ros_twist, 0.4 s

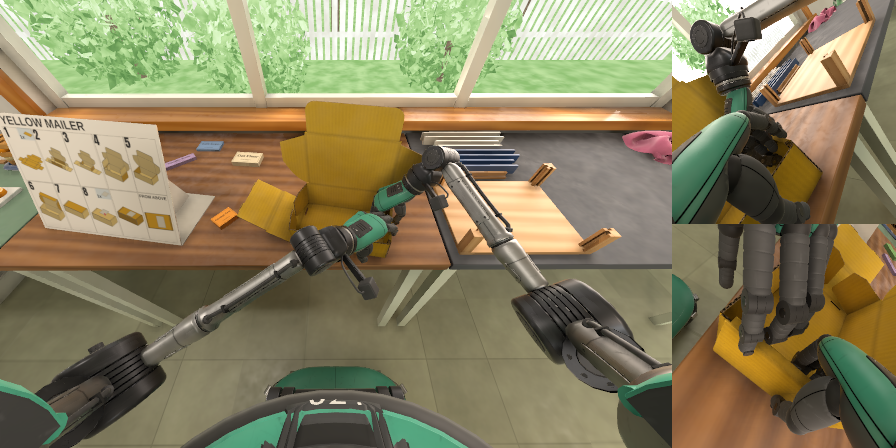R 512 -148 806, -2 -15 -99, 7 99 -15, 8, tips 15 37 122, 18 60 125, 5 59 124, -12 57 120, -27 59 109. L 417 -101 848, 24 -28 -93, -62 70 -37, 74, tips 15 -3 124, 23 -97 125, 3 -88 126, -13 -91 121, -28 -93 108. Base. Head 0 45. Camera 128 -1 1300, 62 0 -79, -1 -100 0

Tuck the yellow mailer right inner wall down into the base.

right_twist: {linear: {x: -0.001, y: 0.001, z: 0.000}, angular: {x: 0.00, y: 0.00, z: 0.00}}
right_gripper: {position: 0.000}
right_thumb: {thumb_x: 0.003, thumb_y: 0.032, thumb_z: -0.011}
right_index: {index_x: 0.006, index_y: -0.017, index_z: -0.006}
right_middle: {middle_x: 0.000, middle_y: -0.005, middle_z: -0.003}
right_ring: {ring_x: 0.000, ring_y: -0.005, ring_z: 0.002}
right_little: {little_x: -0.001, little_y: -0.008, little_z: 0.000}
left_twist: {linear: {x: 0.000, y: 0.000, z: 0.000}, angular: {x: 0.00, y: 0.00, z: 0.00}}
left_gripper: {position: 0.058}
left_thumb: {thumb_x: 0.000, thumb_y: 0.000, thumb_z: 0.000}
left_index: {index_x: -0.003, index_y: 0.010, index_z: -0.001}
left_middle: {middle_x: 0.002, middle_y: -0.005, middle_z: -0.002}
left_ring: {ring_x: 0.000, ring_y: 0.000, ring_z: 0.000}
left_little: {little_x: 0.000, little_y: 0.000, little_z: 0.000}
cmd_vel: {linear: {x: 0.000, y: 0.000}, angular: {z: 0.000}}
head: {pan: 0.00, tilt: 0.00}
